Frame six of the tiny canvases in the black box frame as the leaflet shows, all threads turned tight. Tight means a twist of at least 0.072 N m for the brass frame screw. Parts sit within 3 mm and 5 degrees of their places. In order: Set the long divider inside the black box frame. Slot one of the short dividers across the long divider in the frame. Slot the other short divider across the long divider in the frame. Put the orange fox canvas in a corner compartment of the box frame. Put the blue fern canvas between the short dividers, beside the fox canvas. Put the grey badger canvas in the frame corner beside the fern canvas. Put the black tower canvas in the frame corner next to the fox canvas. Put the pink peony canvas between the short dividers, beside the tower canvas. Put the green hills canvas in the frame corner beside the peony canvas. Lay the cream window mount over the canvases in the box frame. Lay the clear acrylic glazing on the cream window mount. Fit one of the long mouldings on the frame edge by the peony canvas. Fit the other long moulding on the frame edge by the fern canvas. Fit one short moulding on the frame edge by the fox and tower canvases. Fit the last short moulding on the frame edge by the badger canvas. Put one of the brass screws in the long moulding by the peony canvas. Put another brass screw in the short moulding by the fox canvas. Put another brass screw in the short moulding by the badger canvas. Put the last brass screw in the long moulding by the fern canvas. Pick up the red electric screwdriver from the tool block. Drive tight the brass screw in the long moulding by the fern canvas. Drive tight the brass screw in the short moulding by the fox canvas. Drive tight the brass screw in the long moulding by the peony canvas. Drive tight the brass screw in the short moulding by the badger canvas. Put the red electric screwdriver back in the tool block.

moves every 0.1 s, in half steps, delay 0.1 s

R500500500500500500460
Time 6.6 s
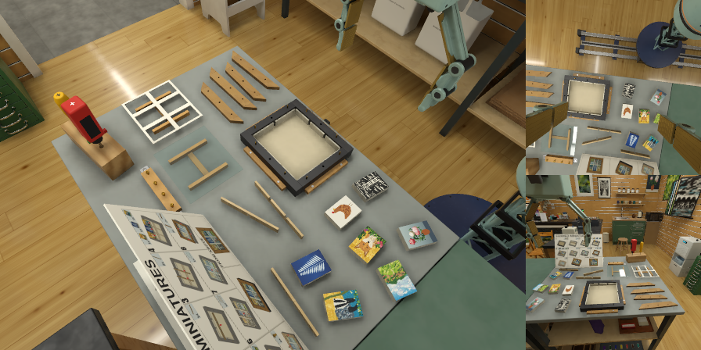C559 R552603365500600500563500422176e637437361

R488504492500512500460
R471512482500530500460
R450522468500552500460
R435530459500566500460
R428532455500574500460
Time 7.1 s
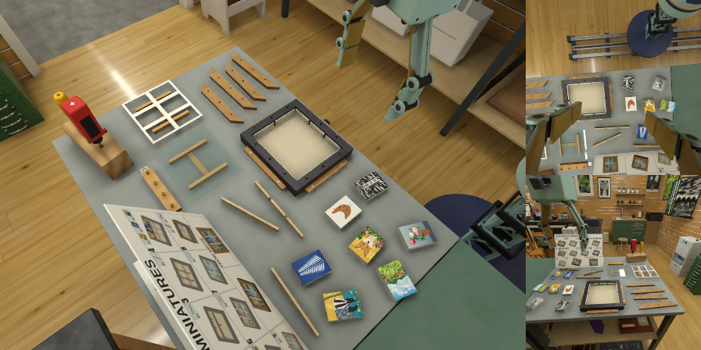C559 R544606360500600500539500408126e632440360

R426532453500576502460
R426530455498576502460
R426532453499576504460
R426534455499576504460
R428532453499578504460
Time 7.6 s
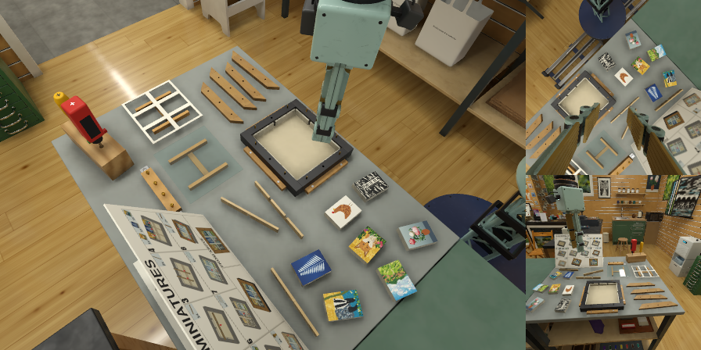C559 R525615348502600501471501404054e615451354

R426530453499578504470
R433528460499568504500
R449524466499552504500
R471512482499530504500
R488504492499512504500
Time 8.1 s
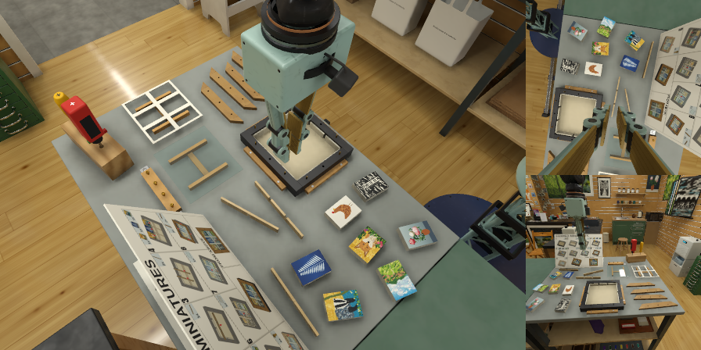C559 R509621338502600501422502437016e601464347

R498500500
hold
hold
hold
R500500500
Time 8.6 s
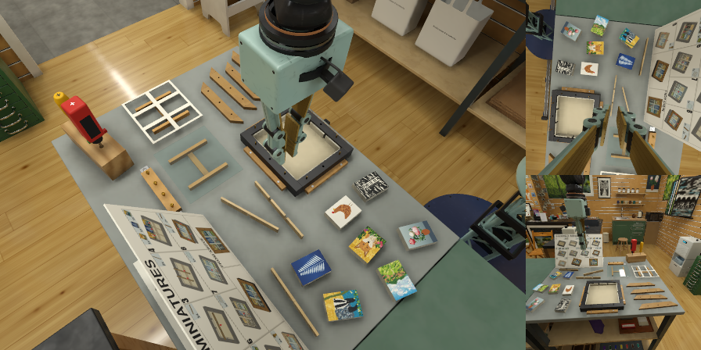C559 R508622338500600500421500439016e600464347

R500506500e500506502
R500518500e500516500
R500530500e500530500
R500540500e500538500
R500548500e498544500
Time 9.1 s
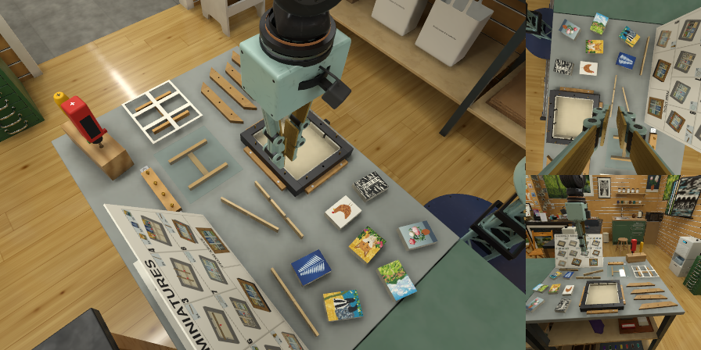C559 R508626338500600500421500439016e600467347

R500550500e498544500
R500548500e498544500
R500544500e500542500
R500540500e502540502
R500540500e502542502
